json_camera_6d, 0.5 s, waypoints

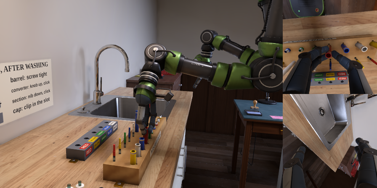R 255 -104 1359, -58 58 57, -53 -80 28, 126, tips 0 -75 146, 12 74 147, -12 74 147. L 13 113 787, -2 98 20, -41 17 -90, 5, tips 0 11 145, 12 -11 147, -12 -10 147. Base. Camera 365, 2 -98 -20
{"right": {"position": [0.255, -0.104, 1.359], "rotation": [-0.623, 0.140, -0.770, -0.528, -0.801, 0.281], "gripper": 0.126, "thumb": [0.000, -0.075, 0.146], "index": [0.012, 0.074, 0.147], "middle": [-0.012, 0.074, 0.147]}, "left": {"position": [0.013, 0.113, 0.787], "rotation": [0.913, 0.100, -0.396, -0.408, 0.173, -0.897], "gripper": 0.005, "thumb": [0.000, 0.011, 0.145], "index": [0.012, -0.011, 0.147], "middle": [-0.012, -0.010, 0.147]}, "base": [0.000, 0.000, 0.000]}

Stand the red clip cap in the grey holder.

{"right": {"position": [0.256, -0.104, 1.359], "rotation": [-0.613, 0.144, -0.777, -0.536, -0.798, 0.275], "gripper": 0.126, "thumb": [0.000, -0.075, 0.146], "index": [0.012, 0.074, 0.147], "middle": [-0.012, 0.074, 0.147]}, "left": {"position": [-0.028, 0.044, 0.776], "rotation": [0.913, 0.098, -0.396, -0.408, 0.171, -0.897], "gripper": 0.000, "thumb": [0.000, 0.005, 0.143], "index": [0.012, -0.004, 0.144], "middle": [-0.012, -0.004, 0.145]}, "base": [0.000, 0.001, 0.000]}
